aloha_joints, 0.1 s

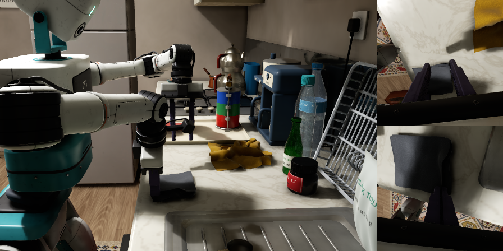R joints 116 63 -117 130 -74 62 60, 347 -165 28, 1 34 -94, 0 -94 -34, 2. L joints 93 33 -77 105 101 -86 -17, 424 43 102, 0 -31 -95, 100 0 0, 42. Torso joints 335. Base. Camera 389 -973 446, 5 96 -29, 100 -5 0
[1.620, 0.582, -1.347, 1.836, 1.770, -1.503, -0.289, 0.33, 2.023, 1.097, -2.036, 2.264, -1.285, 1.088, 1.052, 0.02, 0.335, 0.000, 0.000, 0.000]

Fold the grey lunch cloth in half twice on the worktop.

[1.620, 0.582, -1.347, 1.836, 1.769, -1.503, -0.289, 0.33, 1.992, 1.157, -2.031, 2.251, -1.250, 1.057, 0.968, 0.01, 0.335, 0.000, 0.000, 0.000]
